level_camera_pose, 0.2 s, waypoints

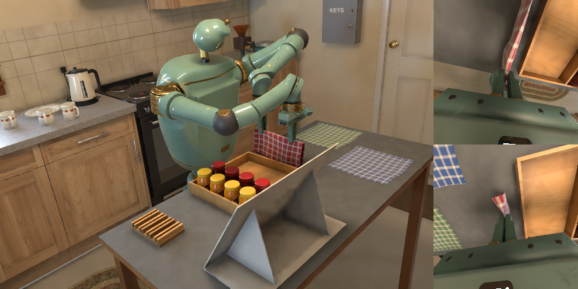R 240 578 1306, 0 100 1, -71 1 -70, 2. L 139 577 1420, 1 100 0, -71 0 -70, 9. Base. Camera 716, -4 40 91, 100 9 0
R560645577500600501429501430002 L535644605501600500429500430009 B500500500

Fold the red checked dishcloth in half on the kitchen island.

R560645577500600501429501430003 L535645605501600500429500430005
